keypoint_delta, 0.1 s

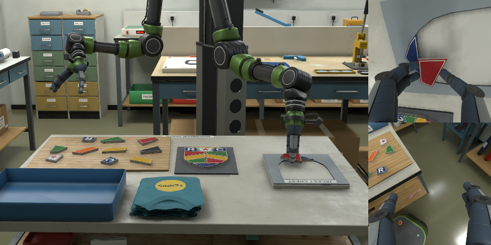R -489 438 2057, -30 76 -58, -87 2 49, 126, tips 0 -75 146, 12 74 147, -12 74 147. L 343 537 1514, 3 99 15, -20 15 -97, 39, tips 0 28 145, 12 -29 146, -12 -26 146. Base. Camera 1435, 0 27 96, 100 0 0

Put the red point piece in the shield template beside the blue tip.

R500500500 L495502500515498512505502484t500494499i500506499m500502500 B500500500
